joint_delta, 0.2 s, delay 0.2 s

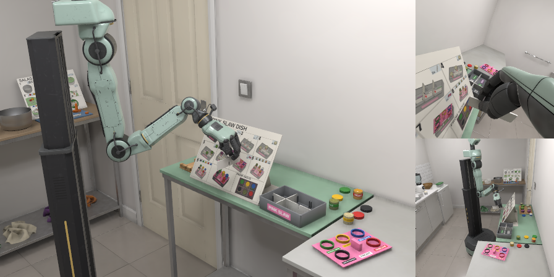R joints 5 -1 125 -25 -83 49, 569 -112 195, 31 3 -95, 55 -82 15, 0, tips 20 47 147, 31 63 149, 9 64 149, -13 52 67. Torso joints 771. Base. Camera 219 -1857 891, 13 93 -33, 99 -15 -4

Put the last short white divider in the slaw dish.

R601597356563561447500t503521491i497490496m498489494r500500500 B500500500
